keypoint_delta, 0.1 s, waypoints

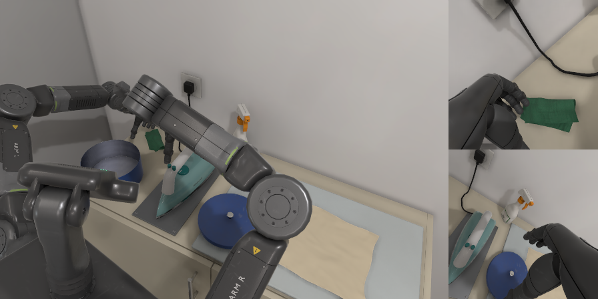R -77 539 597, 0 100 0, 58 0 81, 96, tips 15 -12 123, 21 106 124, 4 106 125, -13 107 122, -28 104 102. L -258 788 966, 2 100 0, -55 1 -84, 72, tips 8 23 118, 21 -67 125, 4 -61 125, -12 -55 122, -21 -40 53. Camera 836, 3 68 74, 100 -4 0

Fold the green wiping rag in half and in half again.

R500500499500500501500499501 L507502482527500486478499518t500500500i500500500m499499499r500500500l500500500
